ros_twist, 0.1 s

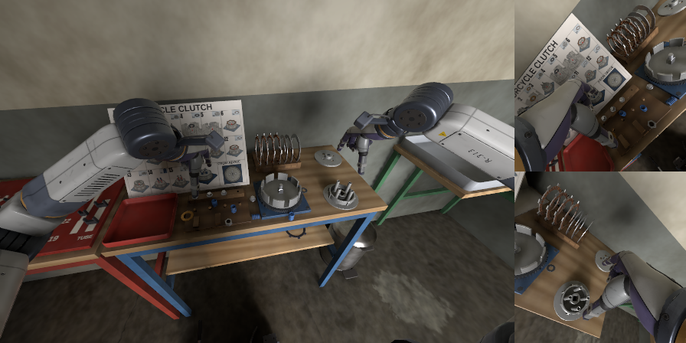R 518 -371 994, 0 0 -100, 100 0 0, 72, tips 15 -12 123, 15 105 124, 6 43 74, -10 40 67, -22 39 60. L 511 68 995, 1 0 -100, -96 26 -1, 72, tips 15 12 123, 15 -105 124, 6 -44 75, -10 -40 66, -22 -39 60. Base. Camera 133 -15 1322, 74 -13 -65, -18 -98 0

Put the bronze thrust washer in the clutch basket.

right_twist: {linear: {x: 0.001, y: 0.001, z: -0.007}, angular: {x: 0.00, y: 0.00, z: 0.00}}
right_gripper: {position: 0.072}
right_thumb: {thumb_x: 0.000, thumb_y: 0.000, thumb_z: 0.000}
right_index: {index_x: 0.000, index_y: 0.000, index_z: 0.000}
right_middle: {middle_x: 0.000, middle_y: 0.000, middle_z: 0.000}
right_ring: {ring_x: 0.000, ring_y: 0.000, ring_z: 0.000}
right_little: {little_x: 0.000, little_y: 0.000, little_z: 0.000}
left_twist: {linear: {x: 0.001, y: -0.001, z: -0.008}, angular: {x: 0.00, y: 0.00, z: 0.00}}
left_gripper: {position: 0.072}
left_thumb: {thumb_x: 0.000, thumb_y: 0.000, thumb_z: 0.000}
left_index: {index_x: 0.000, index_y: 0.000, index_z: 0.000}
left_middle: {middle_x: 0.000, middle_y: 0.000, middle_z: 0.000}
left_ring: {ring_x: 0.000, ring_y: 0.000, ring_z: 0.000}
left_little: {little_x: 0.000, little_y: 0.000, little_z: 0.000}
cmd_vel: {linear: {x: 0.000, y: 0.000}, angular: {z: 0.00}}
